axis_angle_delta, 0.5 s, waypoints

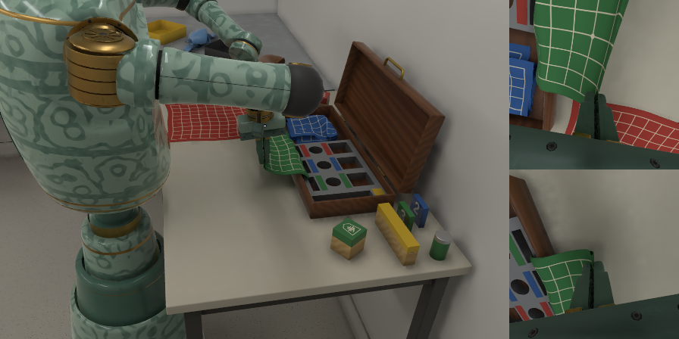R 384 1 897, 9 -1 -100, -99 10 -9, 3. L 411 221 897, 10 -1 -99, -99 9 -10, 3. Base. Camera 103 -958 1537, 21 80 -56, 97 -25 1

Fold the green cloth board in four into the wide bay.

right position: -5.7 0.4 -4.7; rotation: -0.11 -0.99 -0.01 3.8; gripper: 0.5
left position: -5.7 0.6 -4.7; rotation: 0.01 -1.00 0.00 3.5; gripper: 0.6
base: 0.0 0.0 0.0
